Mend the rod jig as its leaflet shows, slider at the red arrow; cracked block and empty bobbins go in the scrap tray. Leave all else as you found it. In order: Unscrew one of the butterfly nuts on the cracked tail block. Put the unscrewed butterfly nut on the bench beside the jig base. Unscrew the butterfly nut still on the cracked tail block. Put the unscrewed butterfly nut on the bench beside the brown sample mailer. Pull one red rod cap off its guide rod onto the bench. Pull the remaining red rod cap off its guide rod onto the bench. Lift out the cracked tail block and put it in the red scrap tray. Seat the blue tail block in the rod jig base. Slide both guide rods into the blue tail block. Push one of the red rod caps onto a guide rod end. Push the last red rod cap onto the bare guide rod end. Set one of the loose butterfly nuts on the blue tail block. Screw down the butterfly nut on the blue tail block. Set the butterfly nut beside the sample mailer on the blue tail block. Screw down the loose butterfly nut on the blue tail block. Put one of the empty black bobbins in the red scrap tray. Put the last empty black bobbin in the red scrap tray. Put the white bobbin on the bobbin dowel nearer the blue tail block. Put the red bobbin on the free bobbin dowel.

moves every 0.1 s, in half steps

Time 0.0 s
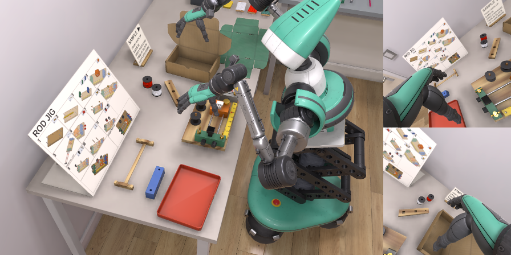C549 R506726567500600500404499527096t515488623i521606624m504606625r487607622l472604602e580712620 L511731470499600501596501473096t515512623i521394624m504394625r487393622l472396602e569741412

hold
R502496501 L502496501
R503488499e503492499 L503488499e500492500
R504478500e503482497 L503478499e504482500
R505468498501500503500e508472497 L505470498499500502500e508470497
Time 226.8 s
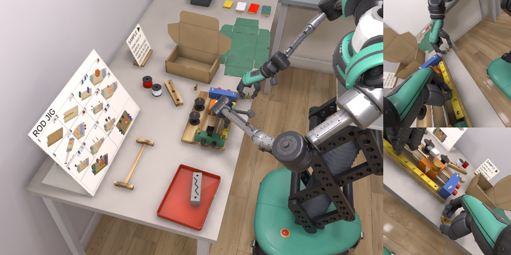C549 R566788547500600500401500516024t515527624i524567625m506566625r490540566l479539560e649709598 L539781499500600500476500403000t514461625i517450625m506456572r490459564l478461558e574711409

R499502502 Li501503499m500501500r500501500
Lt501496499i500501500m500500499r500500499l501500499
Lt501498499i499498500m501500500r500500501l501500500
Lt501497499i500499500m500500501l501500501
Lt502495498i501502499r500500501l500500501
Lt501496499i501500500
Li500499500
Li500499500
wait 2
Lt501497499
Rt500503500i500496500m500496500
Rt500504500m500495500
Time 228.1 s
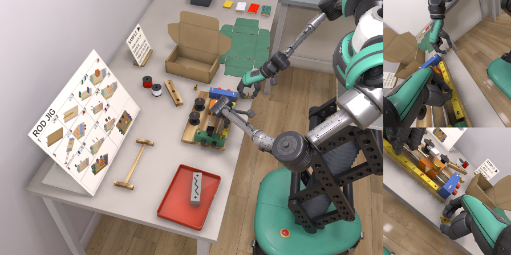C549 R566788547500600500401500516021t515529624i524565625m506564625r490540566l479539560e649709598 L539781499500600500476500403000t514461624i518450625m506457573r490460565l479461559e574711409

Ri500496500 Lt501496499
Rt500503500i500496500m500495500
Rt500503500i500496500m500495500
Rt500504500i500495500m500495500
Rt500504500i500495500m500495500 Lr500500499
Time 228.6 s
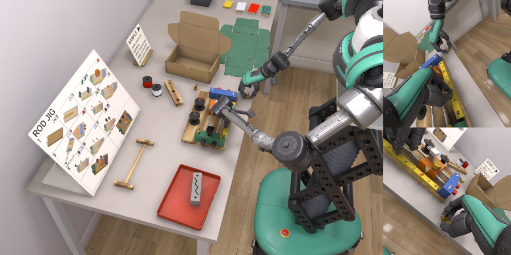C549 R566788547500600500401500516011t515532624i524559625m506558625r490540566l479539560e649709598 L539781499500600500476500403000t514461624i518450625m506457573r490460565l479461559e574711409

Rt500499500i500495500m501500500
Rt500503499i500499499m500499499 Lm500500499
Rt500509498i499498499m500497498r500500498l500500499
R498502499t501515496i499496498m499494497r500500497l501500497 Lt501497499
Rt501512497m500495498
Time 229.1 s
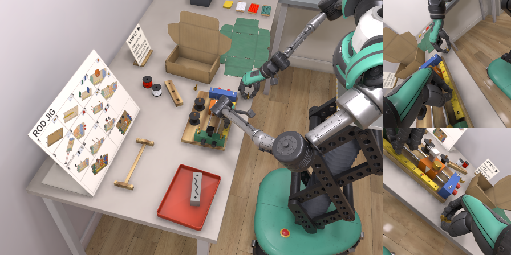C549 R566788547500600500401500516008t515535624i524558625m506557625r490540564l479539558e649709598 L539781499499600500476500403000t514461624i518450625m506457572r490460564l479461558e574711409

R497500501m500494497r500500497l501501497
R497496501r500500497 Lt501496499l500500499
R497490501t502511496i498494498r500500497l500500498
R496484500r500500497l500500498 Lm500500499r500500499
R491478500l500500498
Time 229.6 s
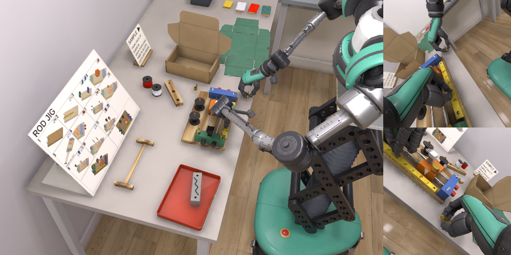C549 R566785547500600500401500516008t516534624i523558625m506556625r490540560l479540554e649708598 L539781499500600500476500403000t514461624i518450625m506457571r490460563l478461558e574711409

R486474498t501512496r500501497l500501498 Ll501499499
R484476497l500501498
R489488500
Ri499493497r499501499l500501498
Rr499501499 Lt501497499
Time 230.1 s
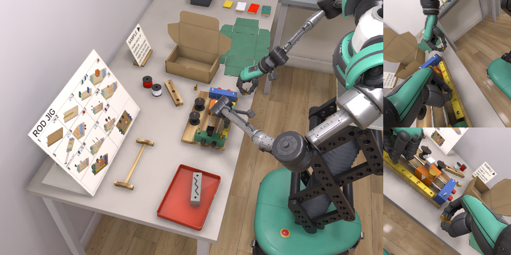C549 R563782547500600500401500516008t515534624i523558625m506556625r490541557l478542551e648707599 L539781499500600500476500403000t514461624i518450625m506457571r490460563l479460557e574711409

Rt501513496
Rr500501499 Li501499500
Lt501496499m500500499r500500499
Ll500500499
Li500499500m500500499r500499499
Lm500500499r500499499
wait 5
Li500498500
R498496499 Li500498500
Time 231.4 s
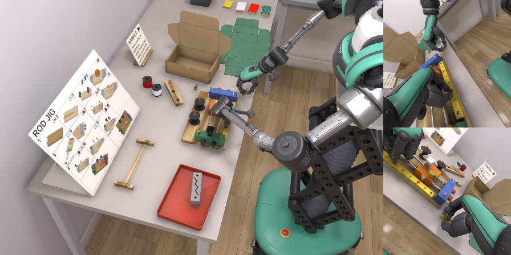C549 R563782547500600500401500516007t515535624i524558625m506556625r490542556l478542551e648707599 L539781499500600500476500403000t514461624i519451625m506457569r490459562l479460556e574711409

R493482497500504500500 Li500498500
R487462494499510502500 Li500498500
R481440489499514506500e486494503 Li500498500
R471432485499518506500 Li500498500
R455450478499520506500 Lt500497499i500498500
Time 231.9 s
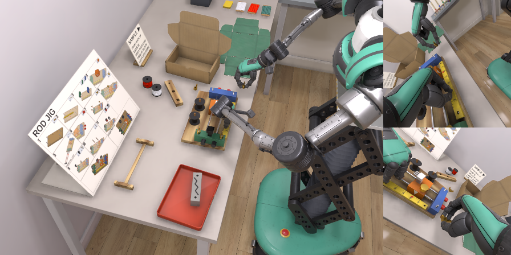C549 R558769544496600500404496528007t515535624i524558625m506556625r490542556l478542551e645707598 L539781499499600500476500403000t514461624i519451625m506457569r490459562l479460556e574711409

R441474470501518507500 Li500498500
R448490473502514505500 Li500498500
R465498480500508504500 Lt500496499i500498500m500500499r500500499l500500499
R482500492 Li500498500
Li500498500
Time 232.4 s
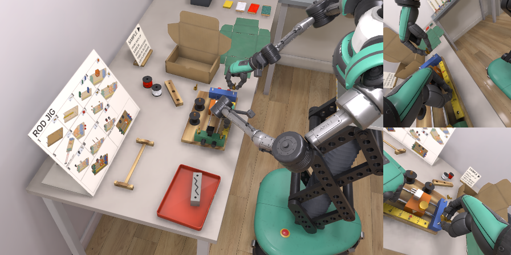C549 R548766539492600501407492536007t515535624i524558625m506556625r490542556l478542551e636714591 L539781499500600500476500403000t514461624i519451625m506457569r490459561l478460555e574711409

Li500498500
Li500498500
R498502499 Li500498500
R500508500499500497500 Li500498500
R501514503 Li500498500
R501516503499500497500 Li500498500
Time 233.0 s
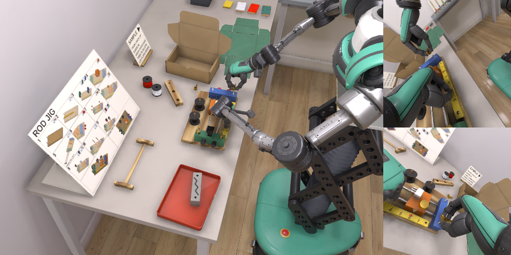C549 R549767539492600500407493536007t515535624i524558625m506556625r490542556l478542551e636714591 L539781499500600500476500403000t513461624i519451625m506457568r490459561l478460555e574711409

R499516502 Lt500497499i500498500
R498514499t502513496r500501500 Li500498500
R498510499 Li500498500
R500508500 Li500498500
R500508500 Li500498500
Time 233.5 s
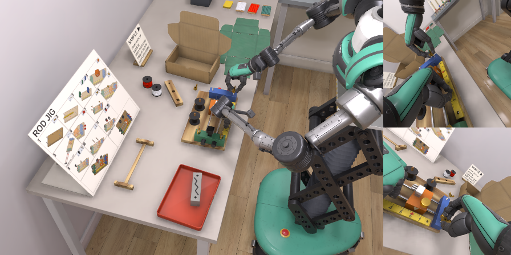C549 R549771539493600500407494536007t516535624i524558625m506556625r490543556l478542551e637715590 L539781499500600500476500403000t513461623i519451625m506457568r490459561l478460555e574711409

R499508502 Lt500497499i500498500
R497508501 Li500498500
R498510499 Li500498500
R500510500 Li500498500
Li500498500
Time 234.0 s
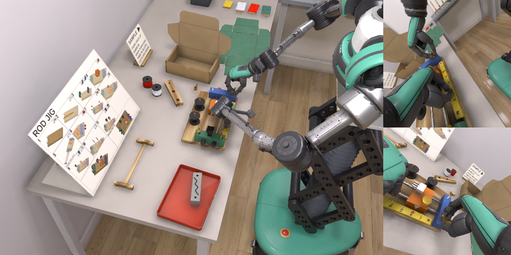C549 R549773539493600500407494536007t516535624i524558625m506556625r490543556l478542551e637716590 L539781499500600500476500403000t513461623i519451625m506457568r490459561l478460555e574711409

R498502499 Li500498500
Li500498500
Li500498500
Rt501509497i499495498m500496498 Li500498500
Rt500503500i500498500m500499500 Li500498500
Rt500499500i500501500m500501500 Li500498500
Rt500499500i500501500m500501500 Li500498500
Rt500498500i500502500m500502500 Lt501497499i500498500
Rt500498500i500503500m500502500 Li500498500
Rt500494500i500506500m500508500r500499502l500499501 Li500498500
Rt500493500i500508500m500511500r500497503l500499503 Lt501496499i500499500
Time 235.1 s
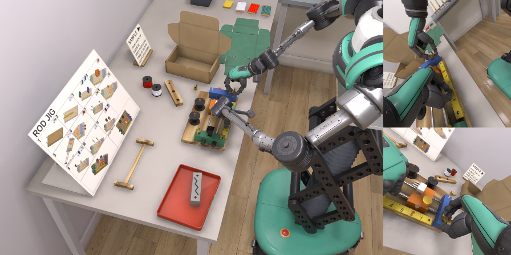C549 R549774539493600500407494536016t515531624i524562625m506561625r490543556l478542551e637716590 L539781499500600500476500403000t514461623i519451625m506457568r490459561l478460555e574711409

Rm500508500r500497505l501498506 Lt501495499i500500499
Rr500499506l500499504 Lt501494499i499500499
Rr500500505 Li499501499
Rt500499500l500500502 Lt501493499
R497500503501500498500r500500502
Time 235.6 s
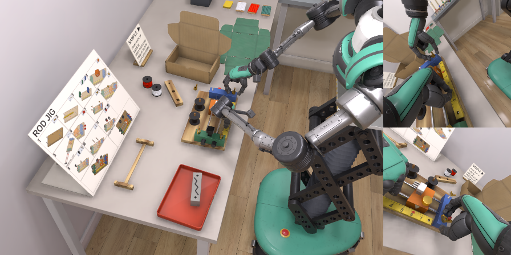C549 R549774539493600500407494536029t515525624i524568625m506569625r490540564l478540557e637716590 L539781499500600500476500403000t513461624i518451625m506457568r490459561l478460555e574711409

R489494504501500492500r500500502 Lt502493499i500502499
R482488501499500487500l500500502 Li500501499
R476490490 Lt502494499m500500501r500500501l501500501
R472496483500500496500e470502483 Lt502495499i499500500m500500502r500500502
R469500491e471500485 Li500499500m500500503l500500502
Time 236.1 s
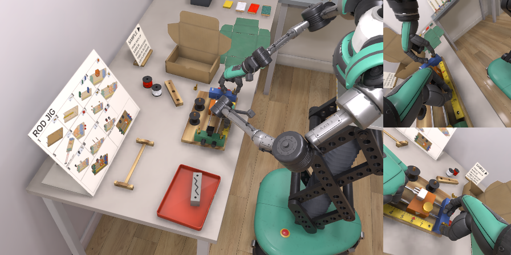C549 R544772537500600500407500536030t515524624i524568625m506569625r490540566l478540559e631716587 L539781499500600500476500403000t513461624i517450625m506457570r490459562l479460556e574711409

R468500503l501499501 Lt501496499i500499500r500501502l500501502
R471502516 Lt501496499m500500502
R479502528t501503500 Lt501497499r500500501
R496502535t500504500 Li500499500r500500501l500500501
R511500535t499505499
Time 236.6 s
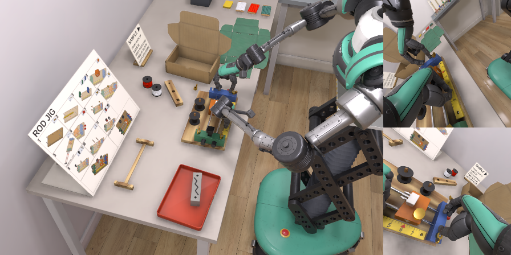C549 R540772543500600500407500536030t518524625i524568625m506569625r490540566l479539560e629715587 L539781499500600500476500403000t513461624i518450625m506457572r490460564l479461558e574711409

R523500523 Lt501496499
R532502512t496501500 Li500500499
R532504497 Ll501500499
R526504481t497496501 Lt501496499r500500499
R514502469t498495501 Lt501496499i500499500
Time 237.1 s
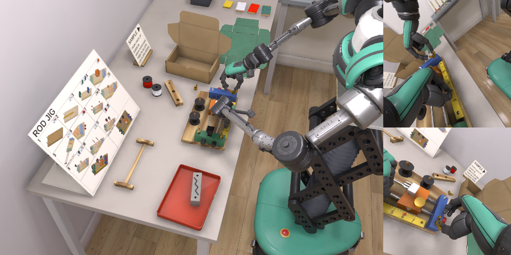C549 R547772543500600500407500536025t513529624i524568625m506569625r490540566l479539560e634714590 L539781499500600500476500403000t513461624i518451625m506457572r491460564l479461558e574711409

R500500465t500495501
R485500469t502495501 Lt501496499
R472500479t503496500
R466500494t504498500e475500487
R466500509t505501500e480494496 Lt501497499i500498500
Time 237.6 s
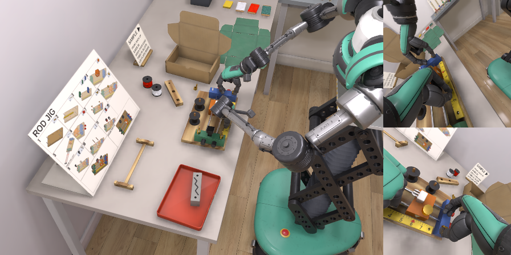C549 R542772538500600500407500536034t513520625i524568625m506569625r490540566l479539560e629716586 L539781499499600500476500403000t513461624i518451625m506457572r491460564l479461557e574711409

R473500521 Lm500500499
R485502530t503505499
R500502535t501507499 Lt501496499i500499500
R514502532t498507499 Lm500500499
R526500520t496505499 Lr499499499l500499499
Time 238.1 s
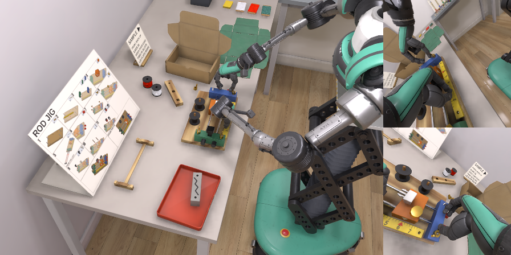C549 R541772544500600500407500536027t520527624i524568625m506569625r490540566l479539560e630714588 L539781499500600500476500403000t513461624i518450625m506457571r491460564l479461557e574711409

R534502508 Lt501497499
R531504494t495499500 Lm500500499
R525504478t495496501 Li501499500r500500499
R510502467t497495501 Li501499500
R496500465t499494501 Lm500500499r500500499l500500499
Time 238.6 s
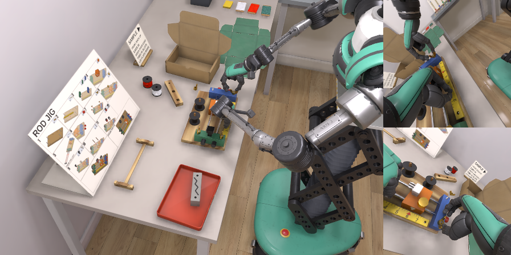C549 R547772540500600500407500536026t511528623i524568625m506569625r490540566l479539560e634715589 L539781499500600500476500403000t513461624i519451625m506457570r490459562l479460556e574711409

R480500471t502495501 Li500499500r500500499
R469500482t504496501 Lm500500499l500500499
R466500498t505499501 Lr500500499
R468500512499498502500t505501500
R476500524499492502500t504504500e495484511 Lt501496499
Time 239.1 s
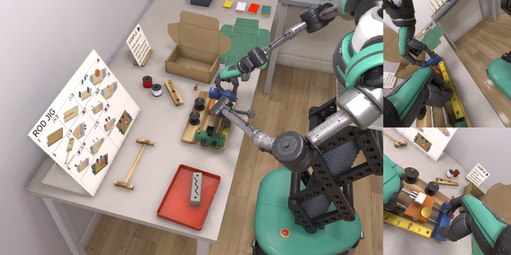C549 R540773539500600500406500534035t515519625i524568625m506569625r490540566l479539560e629716585 L539781499500600500476500403000t513461624i519451625m506457569r490459561l478460555e574711409

R488500532500486500500
R503500532500484500500t500506499 Li500498500
R517502525500484500500t498506499 Li500498500
R529502513500482500500t496504499 Lt500497499i500498500m500500499
R533504499500482500500t495501500 Li500498500
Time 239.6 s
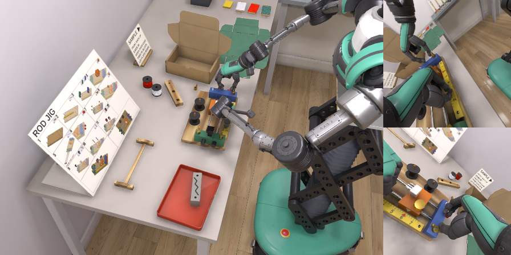C549 R543772544499600500402499520024t518530623i524568625m506569625r490540566l479539560e633711592 L539781499500600500476500403000t514461623i519451625m506457568r490459561l478460555e574711409

R531506485501482498500t494498500 Li500498500
R521504472499482497500t496495501 Li500498500
R505504463498482499500t498493501 Li500498500
R490502463500482500500t501493501 Li500498500
R479502469500482500500t504494501 Li500498500
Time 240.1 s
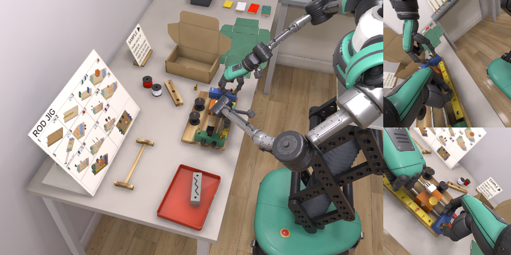C549 R545773537500600501400500504030t506524623i524568625m506569625r490540566l479539560e634711592 L539781499500600500476500403000t513462623i519451625m506457568r490459561l478460555e574711409

R469502480498482499500t508496502 Li500498500
R467502494498482499500t512501501 Li500498500
R469502506497486501500t515507501 Li500498500
R476504509497492501500t515513500 Li500498500
R485504509t513518499 Li500498500
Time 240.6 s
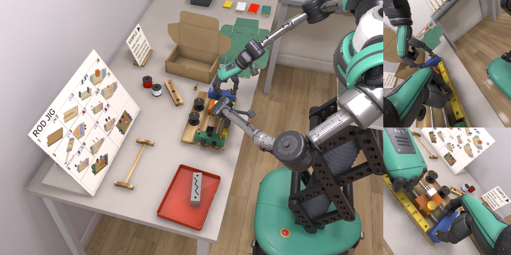C549 R540772538501600500400501491045t512509625i524568625m506569625r490540566l479539560e630710592 L539781499499600500476500403000t512462623i519451625m506457568r490459561l478460555e574711409

R490506509t512523498 Lt502496499i500498500
R490502507t510525497 Li500498500
R492486503499498502500t508527497 Li500498500
R494476499499494502500t507527496 Li500498500
R497482501499482502500t504519496e502480516 Li500498500
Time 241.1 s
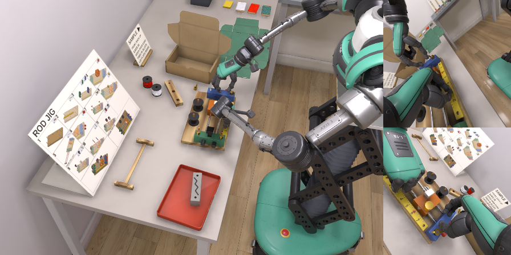C549 R539769539501600500401501487018t523536622i524568625m506569625r490540566l479539560e630708593 L539781499499600500476500403000t512461623i519451625m506457568r490459561l478460555e574711409

R505494502499470502500t495496501e505476519 Lt502496499i500498500
R510500502499466502500t493489502 Li500498500
R510500502500468500500t493488502 Li500498500
R505500502500480500500 Li500498500
Li500498500
